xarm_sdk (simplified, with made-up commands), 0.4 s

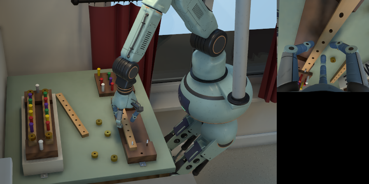R 367 198 61, -1 -3 -100, 100 -1 -1, 47, tips 0 -35 147, 26 16 146, -25 16 146. Base. Camera 659 1476 1155, -21 -78 -59, -97 22 5
arm.set_servo_cartesian([366.6, 198.2, 60.7, -179.5, 1.9, 89.5])
arm.set_gripper_position(283)
arm.move_thumb(0.0, -35.2, 146.5)
arm.move_index(25.5, 15.7, 145.9)
arm.move_middle(-25.0, 16.2, 145.7)
base.move(0.0, 0.0, 0.0)

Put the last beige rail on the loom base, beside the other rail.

arm.set_servo_cartesian([422.5, 160.7, 76.3, -180.8, 1.6, 94.0])
arm.set_gripper_position(319)
arm.move_thumb(0.0, -34.8, 146.6)
arm.move_index(30.3, 17.7, 146.3)
arm.move_middle(-29.4, 18.1, 146.1)
base.move(-0.2, 0.0, 0.0)
